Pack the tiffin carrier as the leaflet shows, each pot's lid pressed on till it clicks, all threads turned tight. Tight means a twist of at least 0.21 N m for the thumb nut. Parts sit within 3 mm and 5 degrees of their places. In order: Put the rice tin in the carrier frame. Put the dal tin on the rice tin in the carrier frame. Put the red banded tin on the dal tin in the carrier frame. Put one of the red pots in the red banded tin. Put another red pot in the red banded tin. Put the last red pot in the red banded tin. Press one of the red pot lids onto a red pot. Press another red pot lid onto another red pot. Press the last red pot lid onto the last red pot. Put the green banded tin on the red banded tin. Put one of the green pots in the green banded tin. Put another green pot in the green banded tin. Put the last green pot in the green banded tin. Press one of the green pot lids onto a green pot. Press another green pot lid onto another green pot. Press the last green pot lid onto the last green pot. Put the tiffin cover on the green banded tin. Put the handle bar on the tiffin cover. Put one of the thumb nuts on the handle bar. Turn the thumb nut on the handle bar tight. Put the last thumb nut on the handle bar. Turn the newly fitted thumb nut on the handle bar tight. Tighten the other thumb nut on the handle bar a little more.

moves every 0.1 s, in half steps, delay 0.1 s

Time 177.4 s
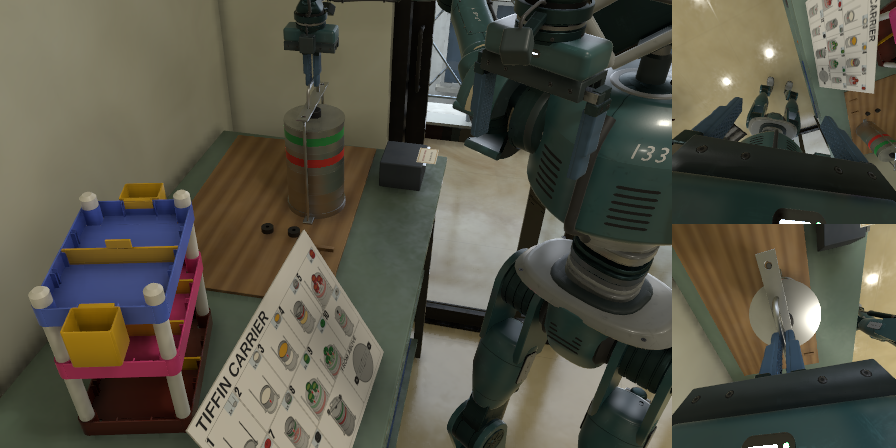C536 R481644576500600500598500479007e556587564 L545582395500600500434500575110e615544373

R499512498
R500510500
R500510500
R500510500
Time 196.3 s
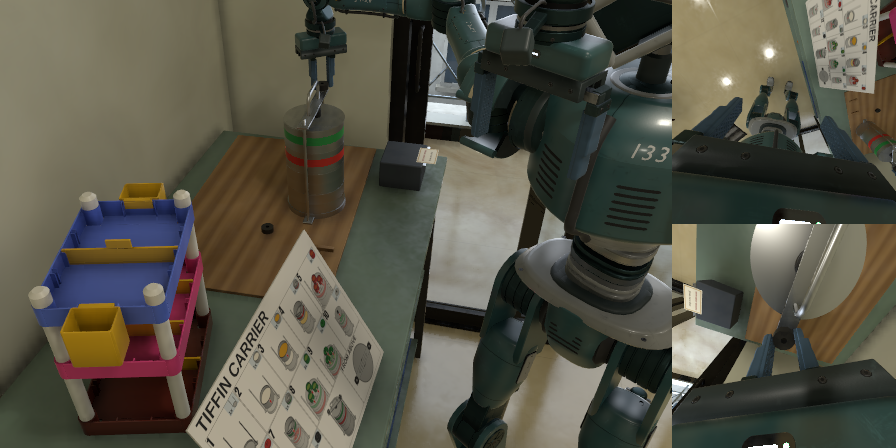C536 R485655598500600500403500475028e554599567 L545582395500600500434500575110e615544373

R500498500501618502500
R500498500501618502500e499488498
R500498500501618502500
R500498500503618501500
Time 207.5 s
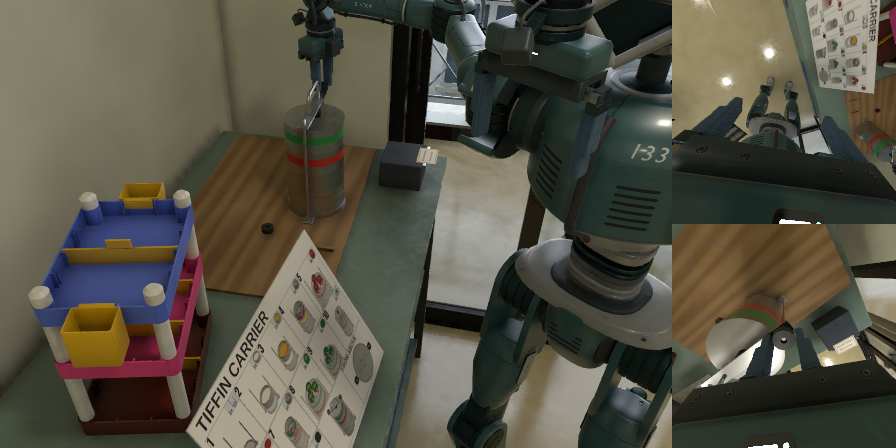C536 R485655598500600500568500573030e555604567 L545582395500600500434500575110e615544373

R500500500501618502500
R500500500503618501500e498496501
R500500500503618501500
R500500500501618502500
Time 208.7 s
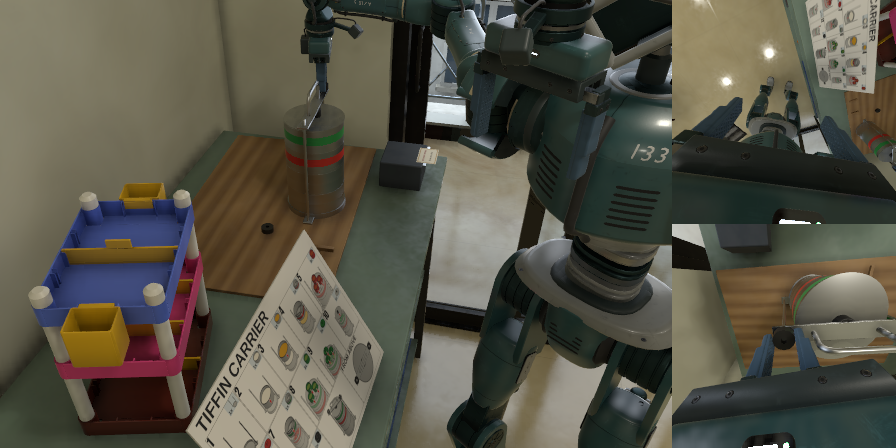C536 R485655598500600499485500401029e554602567 L545582395500600500434500575110e615544373

R502500499503618501500
R502500499503618501500e500492500
R502500499500618500500
R502500499500618500500e500498500
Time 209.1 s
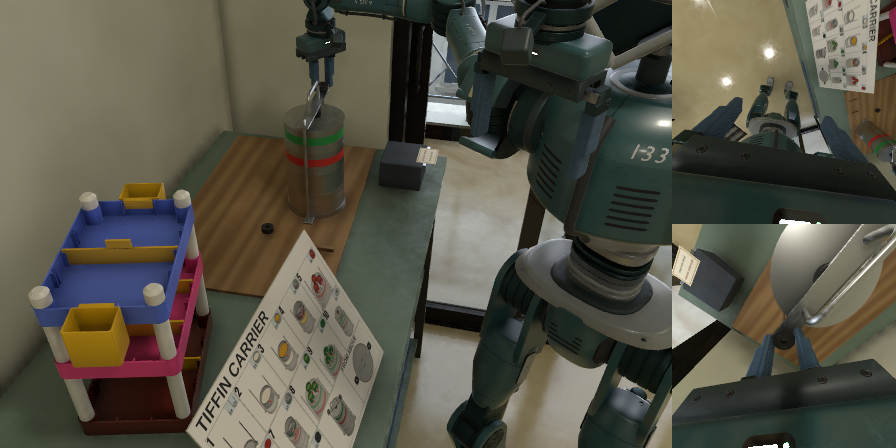C536 R485655598499600500416500446029e555600567 L545582395500600500434500575110e615545373

R502498499500618500500
R500498500503618501500
R500498500503618501500
R500498500501616502500e499492498
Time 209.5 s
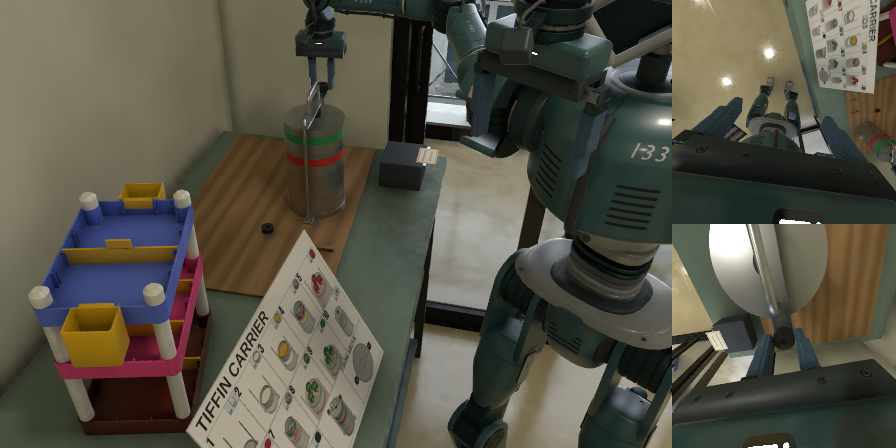C536 R485655598500600500404500528029e554599567 L545582395500600499434500575110e615544373

R500498500501618502500
R500498500501618502500
R500498500501618502500e499488498
R500498500503618501500
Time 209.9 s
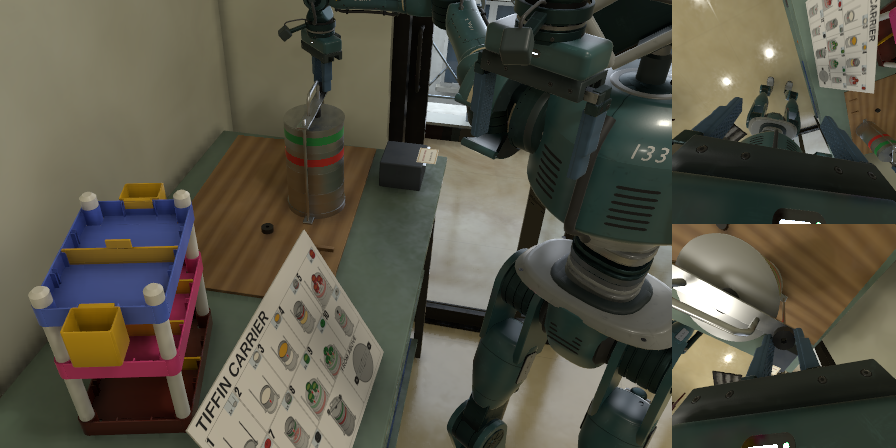C536 R485655598500600500457500590029e554596566 L545582395500600500434500575110e615544373

R500498500503610501500
R500498500503570501500
R498498501501528502500
hold
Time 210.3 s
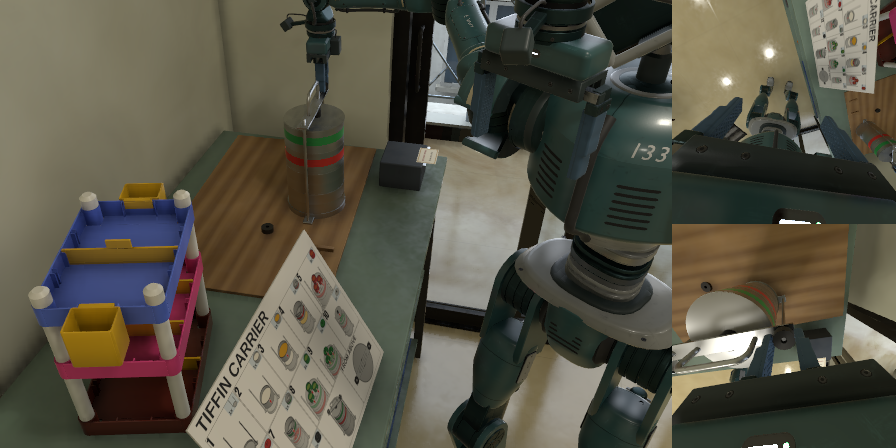C536 R485655597500600500519500598029e553593565 L545582395500600500434500575110e615544373

hold
R501498502500452500510e504512503
R500498500500404500507
R500498500499382498500
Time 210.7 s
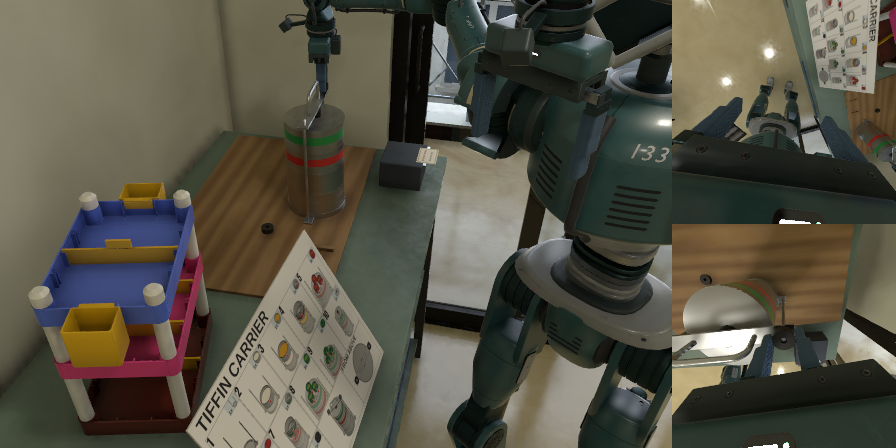C536 R485655598500600500498500600035e554594566 L545582395500600500434500575110e615544373

R500500500499384498500e502516504
R500502500499382498500
R499502498499382498500
R500500500499382498500e501510502
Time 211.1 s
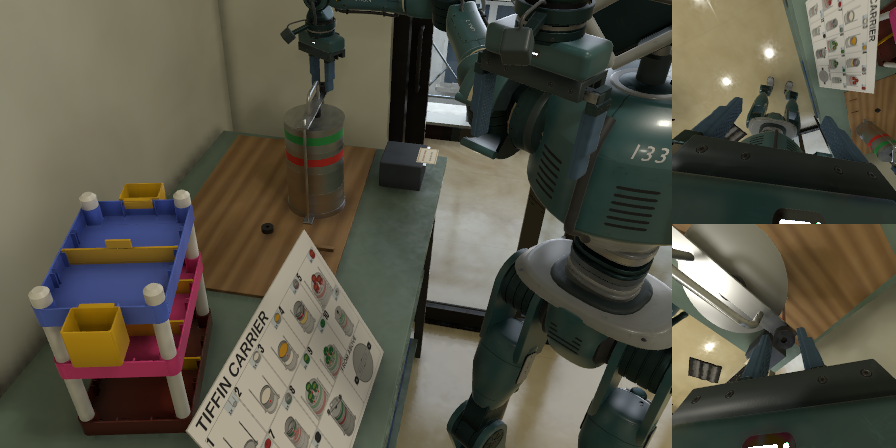C536 R485655598500600500424500564036e554597566 L545582395500600500434500575110e615545373

R500500500497382499500
R500500500497382499500
R500502500500384500500e504512503
R499500498500382500500
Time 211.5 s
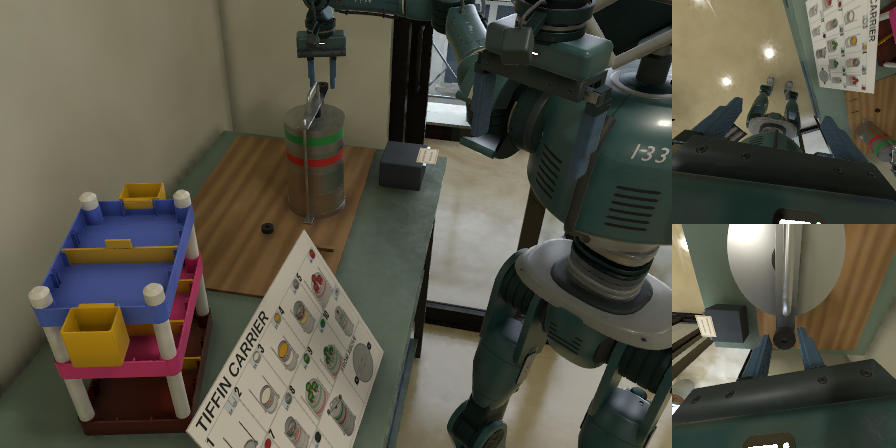C536 R485655598500600500401500485036e554599567 L545582395500600500434500575110e615544373

R500500500499382498500
R500500500499382498500e496508502
R500500500497382499500
R500500500497382499500
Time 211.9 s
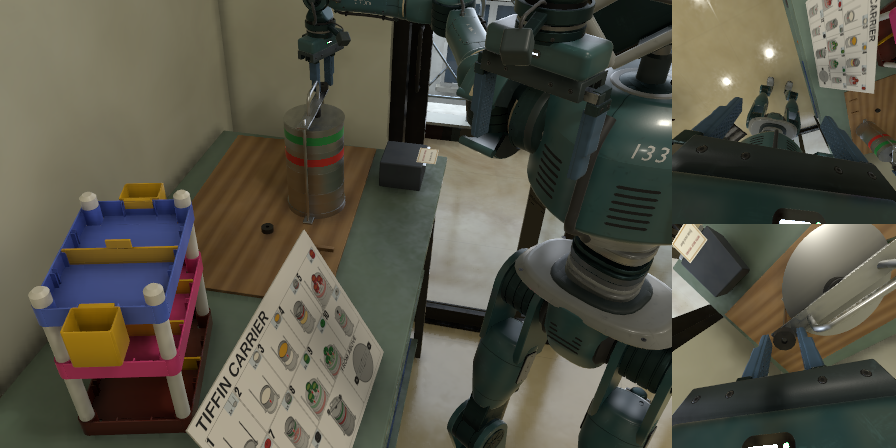C536 R485655598500600500446500416036e554601567 L545582395500600500434500575110e615544373

R500500500500382500500e499508503
R500500500500384500500
R500500500497384499500
R500500500499382498500e498508501
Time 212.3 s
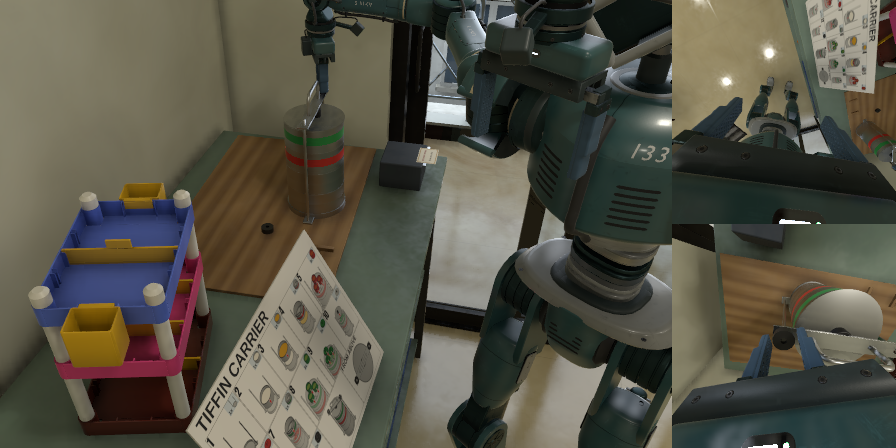C536 R485655598500600500527500404036e555602567 L545582395500600500434500575110e615544373

R500502500499382498500
R500500500499382498500
R500500500497382499500e498506501
R500500500497382499500
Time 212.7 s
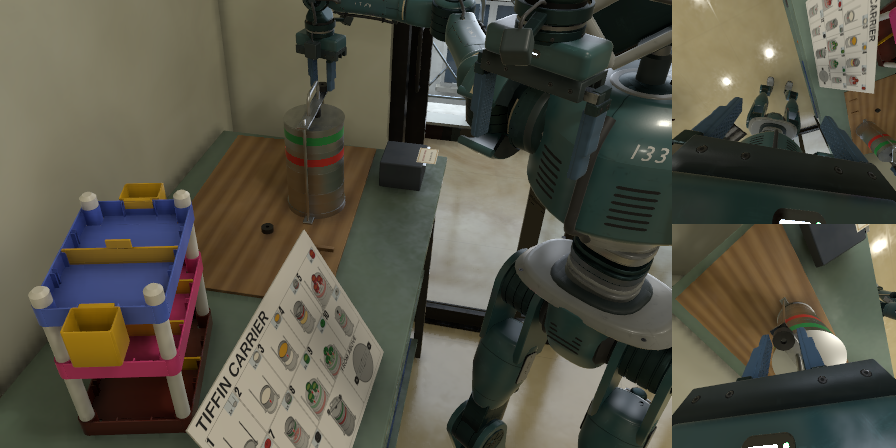C536 R485655598500600500590500457036e554603567 L545582395500600500434500575110e615545373

R500500500497382499500
R500500500500382500500e503506501
R500500500500382500500
R500500500499384498500
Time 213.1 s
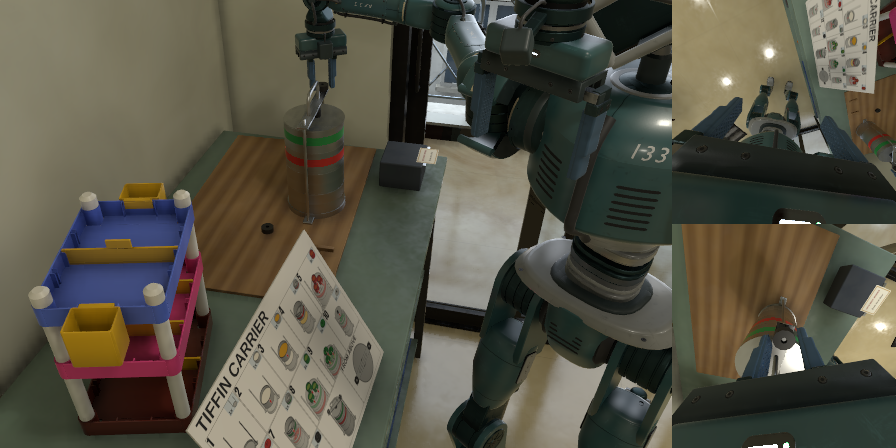C536 R485655598500600500592500540036e554604567 L545582395500600500434500575110e615544373

R500500500499392498500e500504500
R500500500499428498500
hold
R500500500500496500500
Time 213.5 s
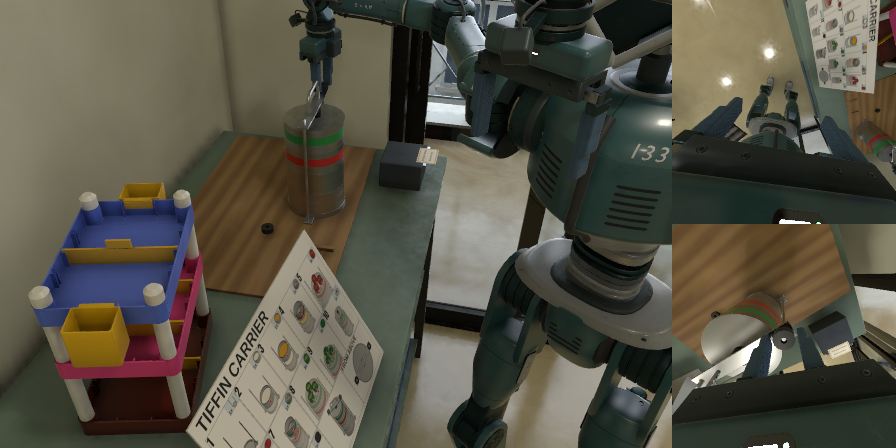C536 R485655598500600500551500586036e554605568 L545582395500600500434500575110e615544373

hold
R500500500500508500489
R500500500500550500500
R500500500501596502500
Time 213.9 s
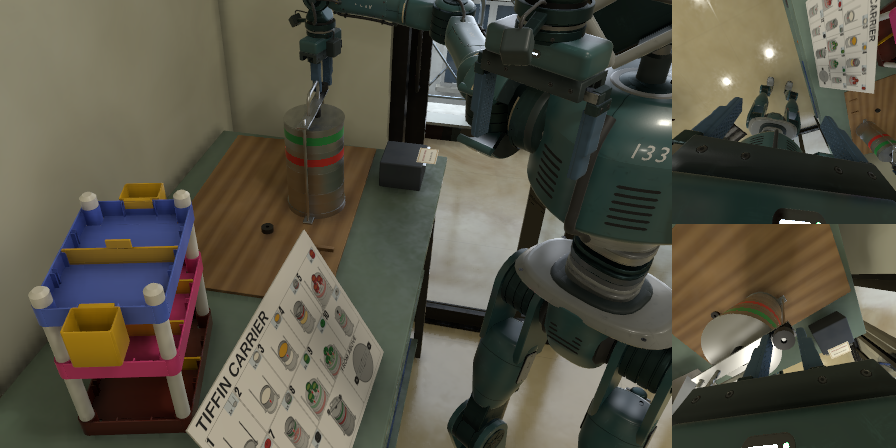C536 R485655598500600500555500583030e554605567 L545582395500600500434500575110e615544373

R500502500501620502500e500498500
R500502500501624502500
R500500500501624502500e498500501
R500500500503624501500
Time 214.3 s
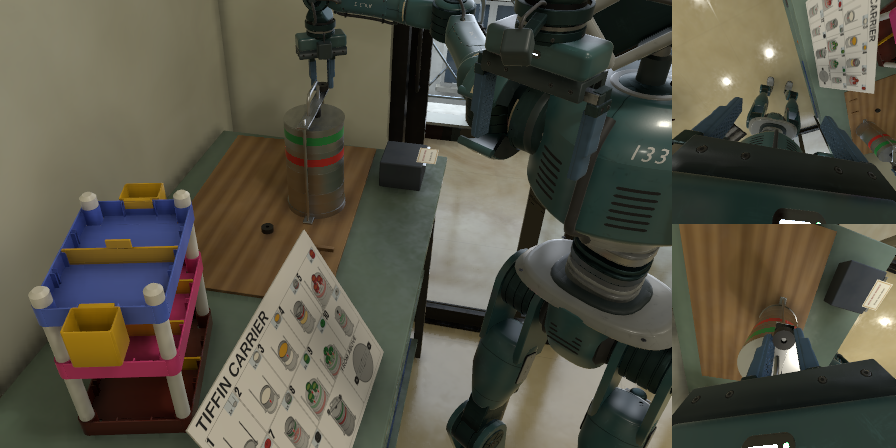C536 R485655598500600500599500514028e554604567 L545582395500600500434500575110e615545373

R500500500503624501500e498498501
R500500500501624502500
R500500500501624502500
R500500500501626502500e500498500
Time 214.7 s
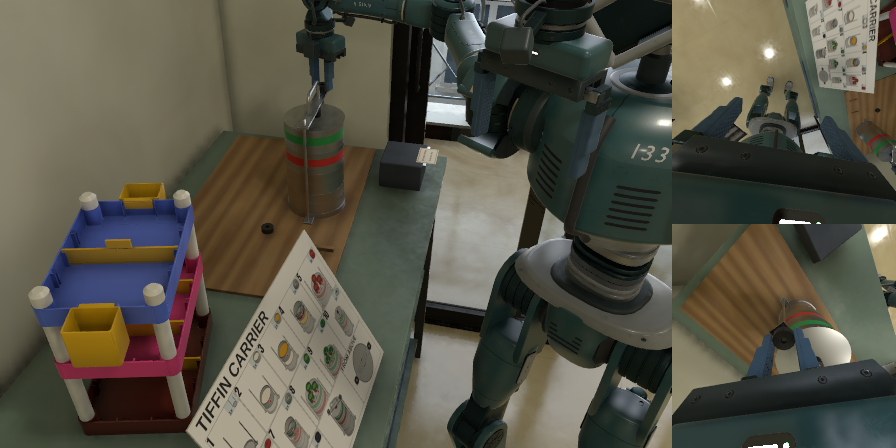C536 R485655598500600500573499431028e554603567 L545582395500600499434500575110e615544373

R502500499503624501500
R502500499503624501500
R502500499503624501500e504494500
R500500500503626501500
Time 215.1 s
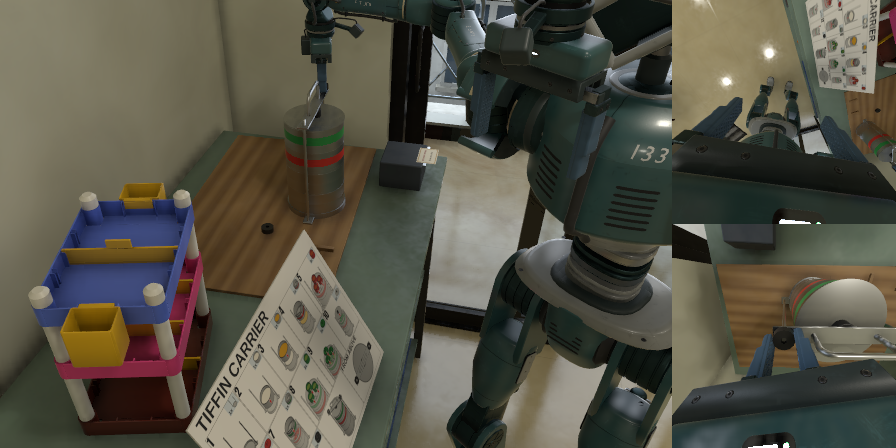C536 R485655598500600499492499400028e554602567 L545582395500600500434500575110e615545373

R500500500502624499500
R502500499502624499500e499494498
R502500499503624501500
R500500500503626501500
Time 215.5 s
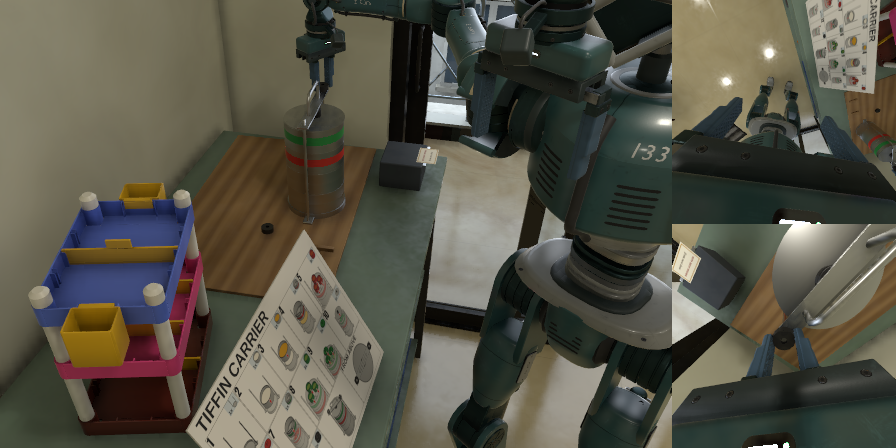C536 R485655598500600500417500444028e554601567 L545582395500600500434500575110e615544373

R500500500501624502500e499490498
R500500500501624502500
R500498500501624502500e502496499
R500498500501624502500
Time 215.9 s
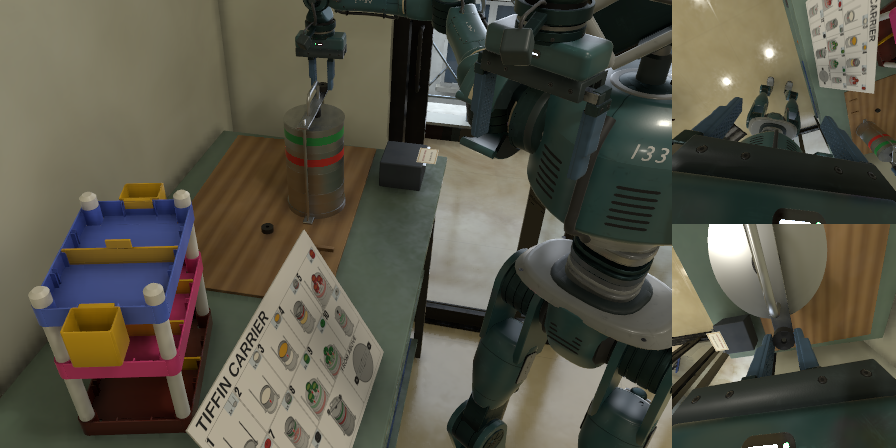C536 R485656598500600500405500530028e554599567 L545582395500600500434500575110e615545373

R500498500501624502500
R500498500501616502500
R500498500503576501500
hold
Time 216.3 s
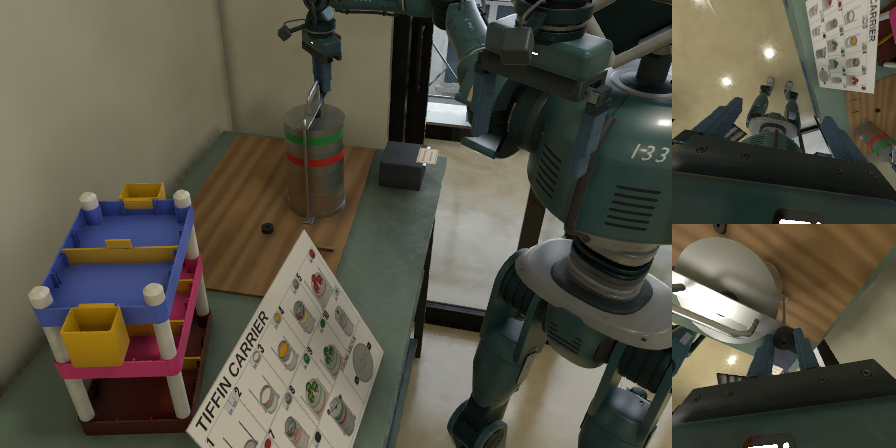C536 R485656598500600499459500591028e554596566 L545582395500600500434500575110e615544373

hold
R500498500500500500500
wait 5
R500496500
hold
hold
R500496500500500500516
hold
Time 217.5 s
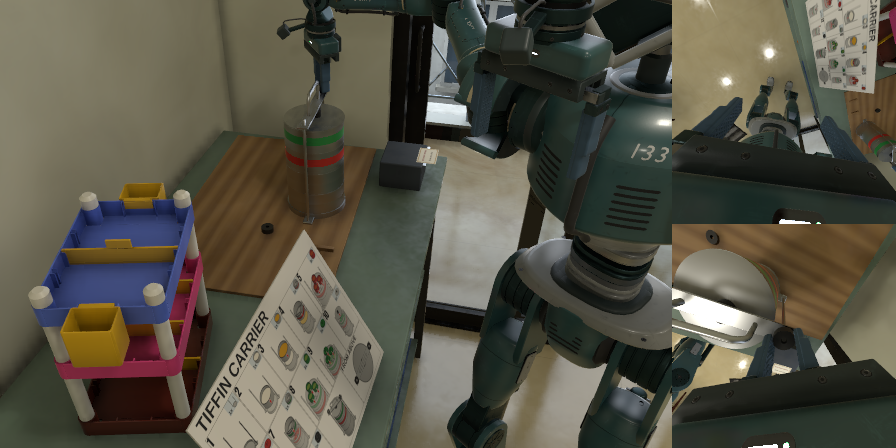C536 R485656598500600500464500593028e554596566 L545582395500600500434500575110e615544373

hold
hold
hold
hold
R500486500e504504500
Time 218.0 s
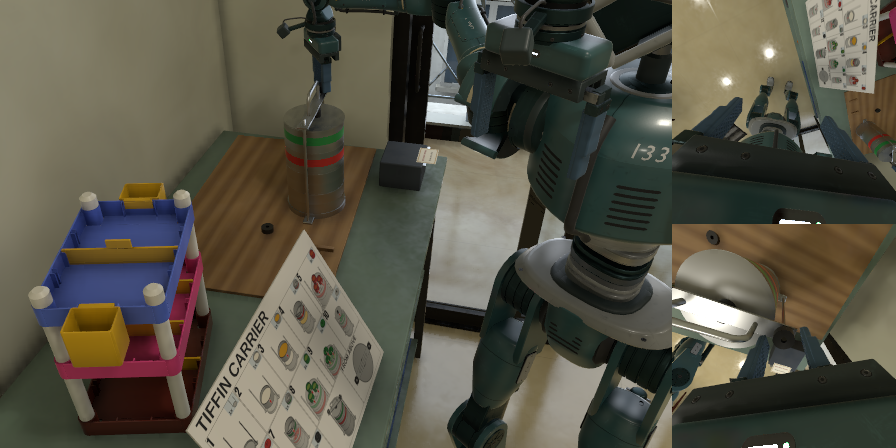C536 R485655598500600500464500593044e554595566 L545582395500600500434500575110e615544373

R500460500500496500500
R497428499501486497500
R492400493504470494500
R477402482504462491500
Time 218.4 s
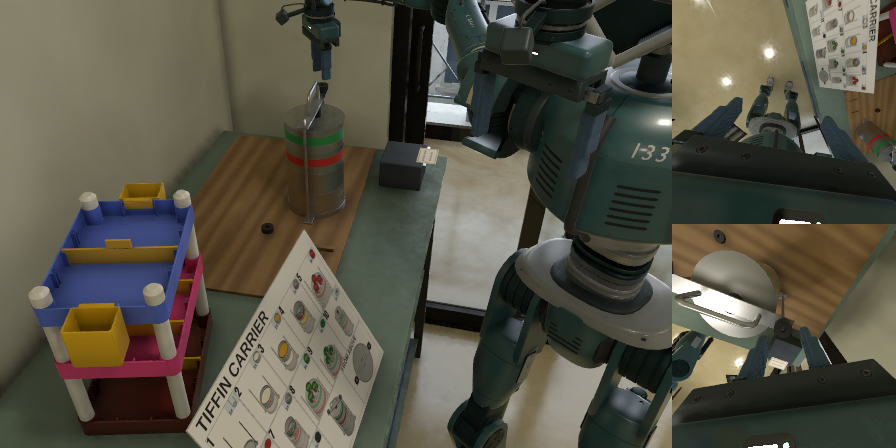C536 R485644598501600501457500590044e553593565 L545582395500600499434500575110e615544373

R461430473504462491500
R442476462504458491500
R423518452507450492500e438512489
R413552444511442490500
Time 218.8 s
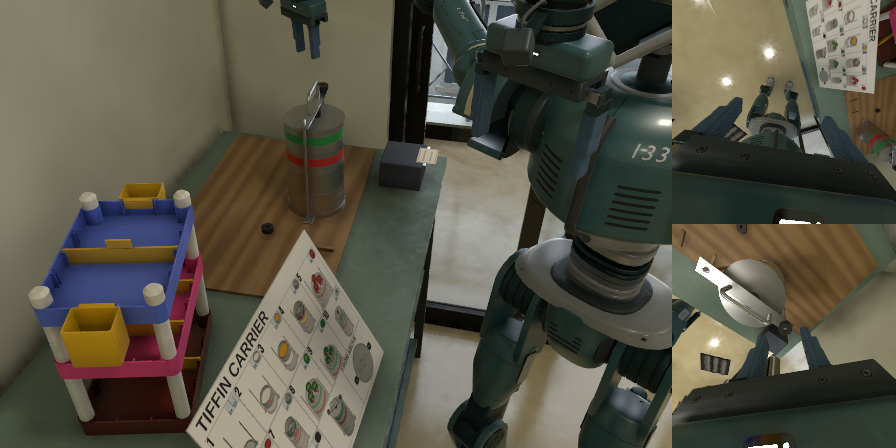C536 R476633591506600506432500574044e544587562 L545582395500600500434500575110e615544373

R409572441513434491500
R413582444513432491500
R417590444514432493500
R431600443514432497500
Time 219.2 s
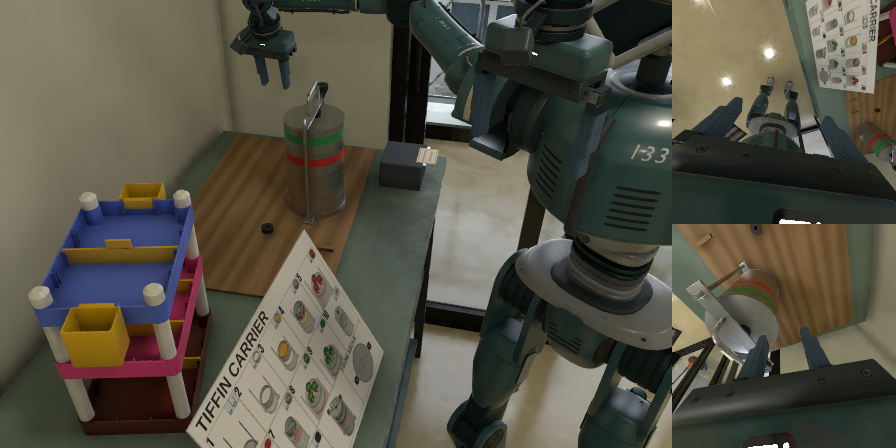C536 R458648579507598518406500535044e530592559 L545582395500600500434500575110e615545373

R449608441515432499500
R469612440515436499500
R484616438513442500500
R495618437510454502500e484522495
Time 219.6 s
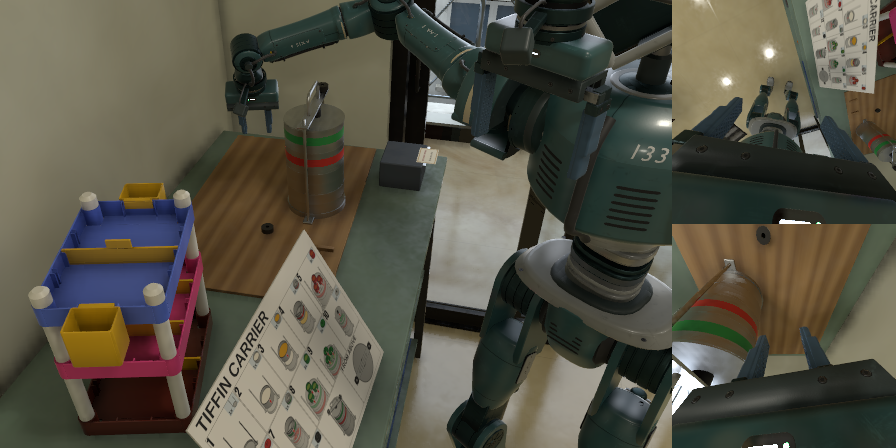C536 R449671566497595530401500488044e523597556 L545582395500600500434500575110e615545373

R506620436505470502500
R510618436504484503500
R515614438501494502500
R516598444
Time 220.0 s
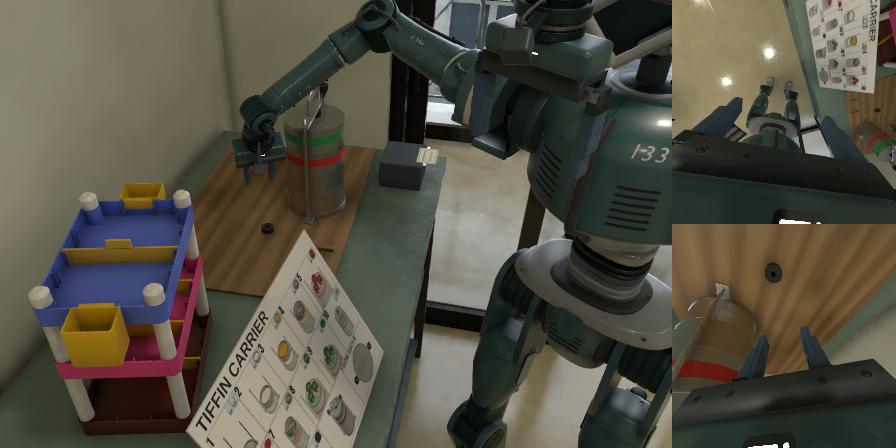C536 R450696553489594533405500469044e517602554 L545582395500600500434500575110e615544373

R515576459
R510546477500500500500
R506518490
hold
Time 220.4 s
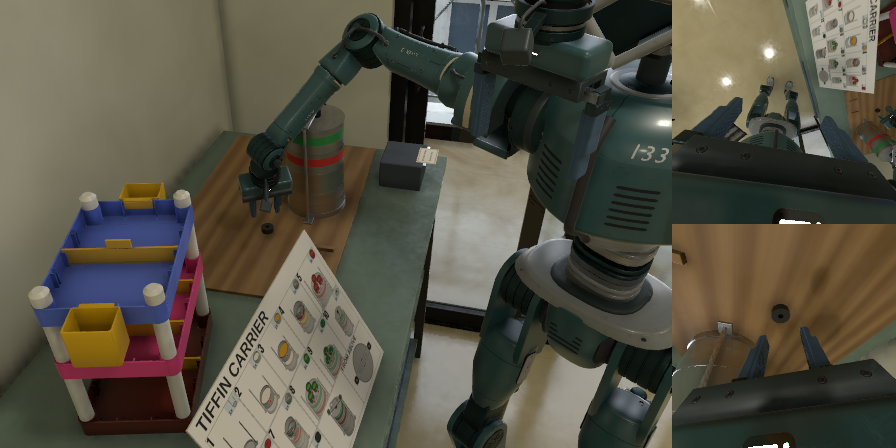C536 R453710545489594533405500469044e511609550 L545582395500600500434500575110e615544373

hold
R498500501
hold
hold
hold
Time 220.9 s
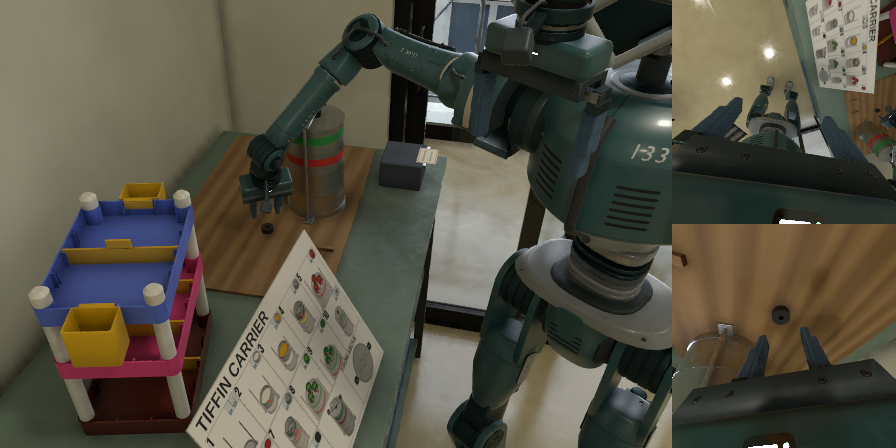C536 R453710545489594532405500469044e511609550 L545582395500600500434500575110e615544373

hold
hold
R500502500
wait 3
R501524502
R503548501
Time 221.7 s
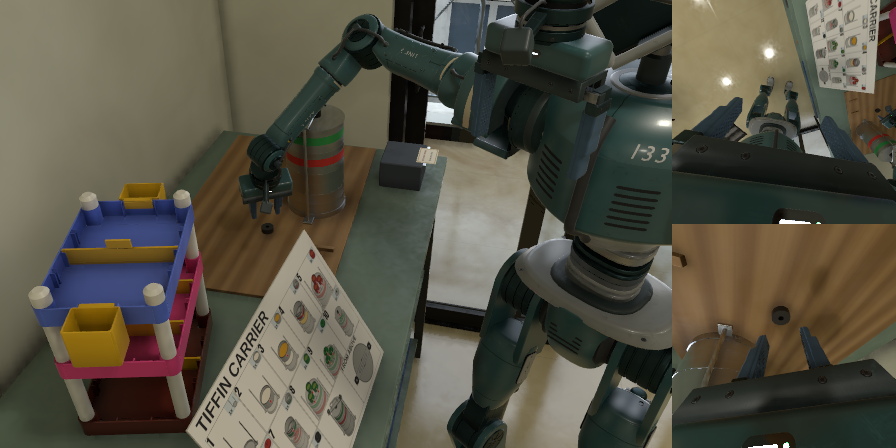C536 R453711545489594532405500469044e511609550 L545582395500600500434500575110e615544373

R502554499500498500500
R499542498
R500524500
hold
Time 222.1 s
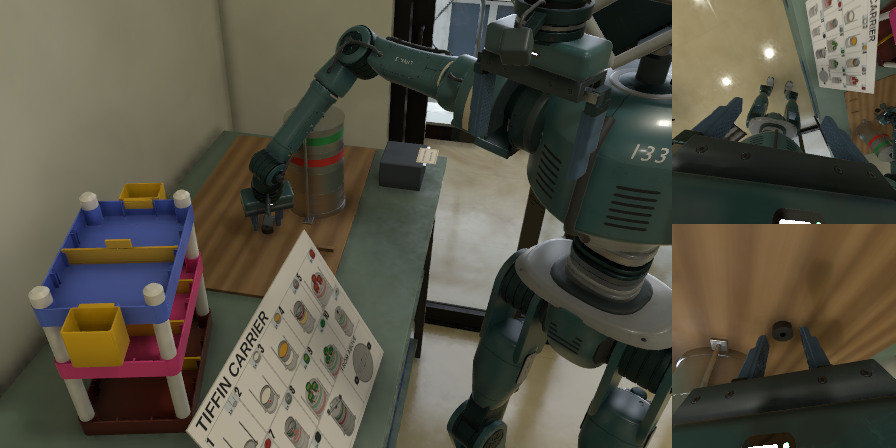C536 R453720545489594532405500469044e508614547 L545582395500600500434500575110e615544373

hold
hold
R500500500500500500477
hold
hold
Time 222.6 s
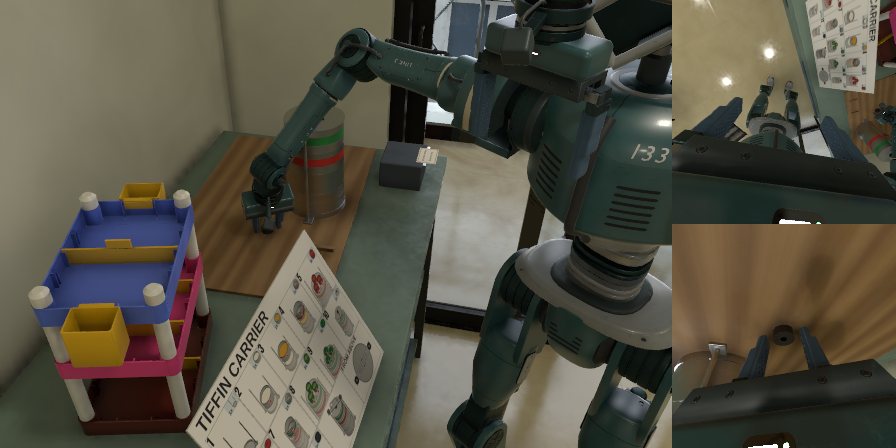C536 R453721545489594532405500469039e507615547 L545582395500600500434500575110e615544373

hold
hold
hold
R500488500500498500492
R499468498500492500500
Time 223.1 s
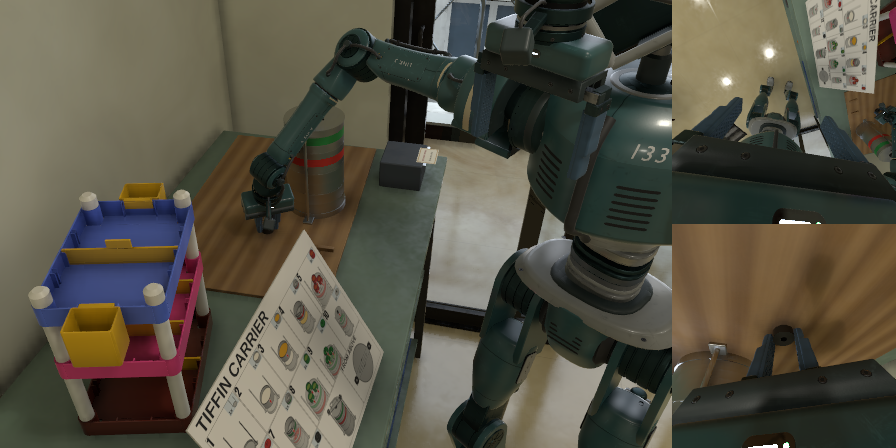C536 R453721545489594532405500469028e507615547 L545582395500600500434500575110e615544373

R498450496500482500500
R498444492500472500500
R497442490499464498500
R496444488499460498500
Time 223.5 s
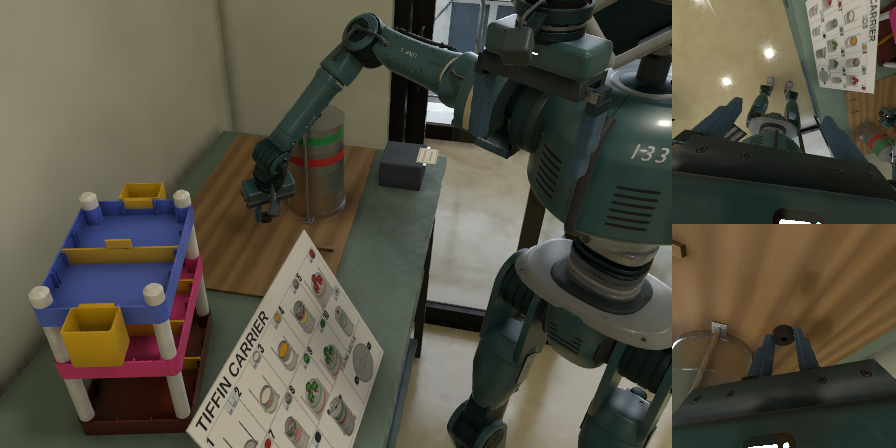C536 R453711544484594530411499454028e511609550 L545582395500600500434500575110e615544373

R498446487499460498500
R498448487500460500500e532474519
R498450487500460500500e534474518
R499452489500460500500
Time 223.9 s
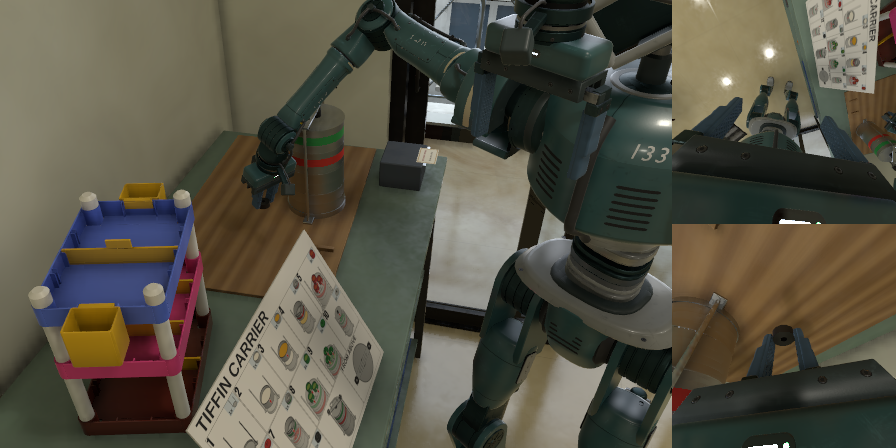C536 R452699542476594524428500430028e518601554 L545582395500600500434500575110e615544373

R500454491499460498500
R502454490499460498500
R502454490500460500500
R503454489500460500500
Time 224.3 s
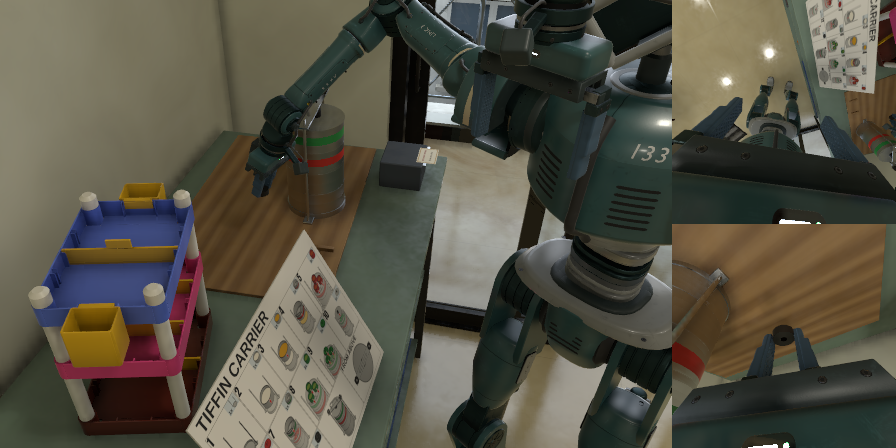C536 R452689539470594516452500412028e524595557 L545582395500600500434500575110e615544373

R504456491500460500500
R506458490500460500500
R507458492499460498500
R507458492499460498500
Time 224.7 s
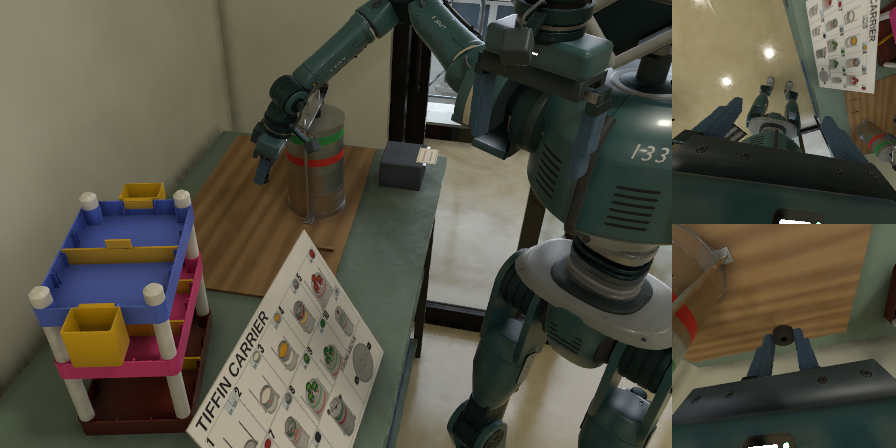C536 R453680537466594507479500402028e531590559 L545582395500600500434500575110e615544373

R507456492500460500500e535494511
R510458493500460500500
R512460492499460498500
R512460492499460498500
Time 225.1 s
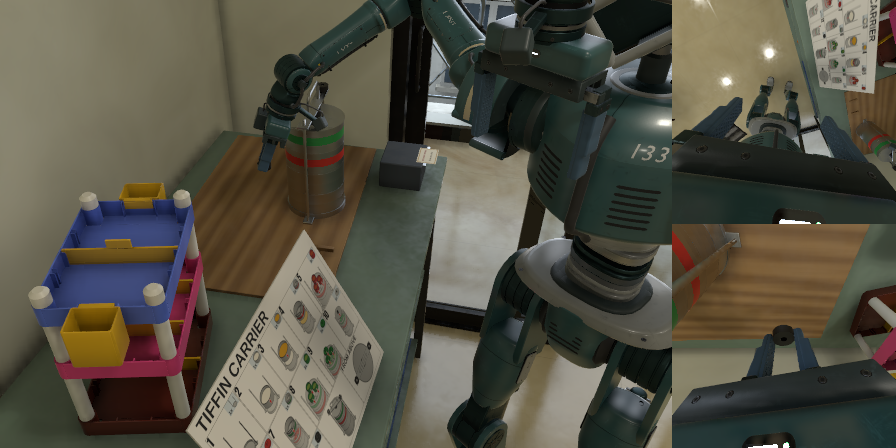C536 R455671536466594497508500400028e538588561 L545582395500600500434500575110e615544373

R512458494500460500500
R514460497500460500500
R518460500499460498500
R519460506499460498500
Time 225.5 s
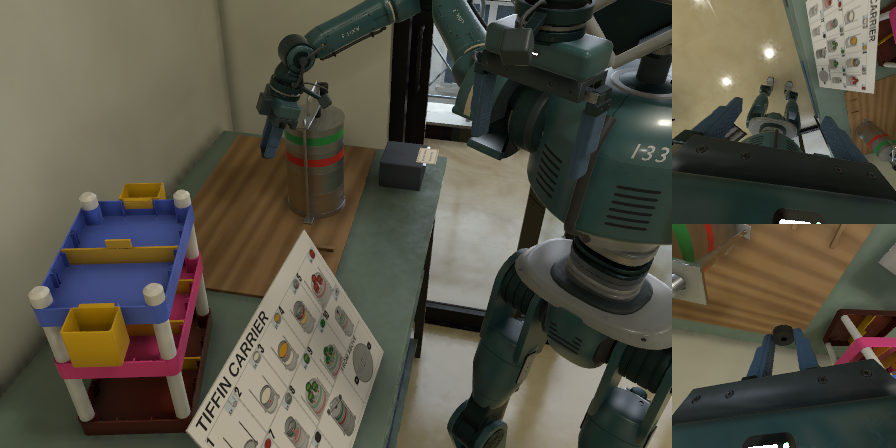C536 R458662535468594487536500407028e544588562 L545582395500600500434500575110e615544373

R522462511500460500500
R523466518500460500500e525518510
R524470521500460500500e522520509
R525474527499460498500e520520508
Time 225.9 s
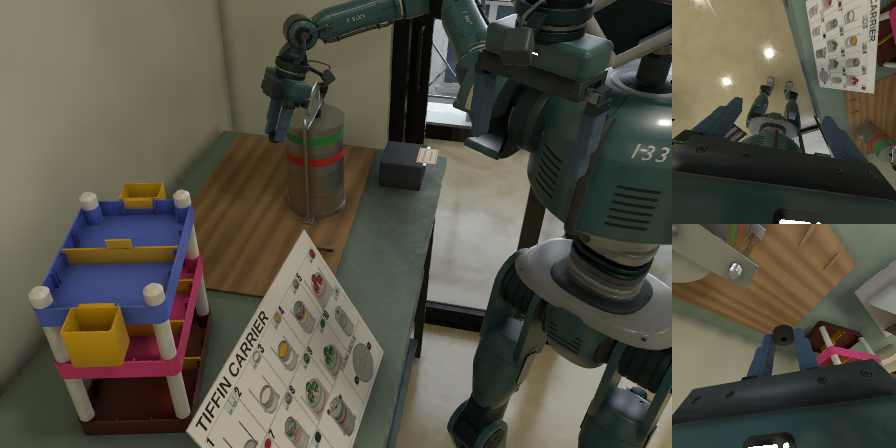C536 R463654538473594479562500421028e550590564 L545582395500600500434500575110e615544373

R527476531501460497500
R529480535502458499500
R529484539500458500500
R529486544499460498500
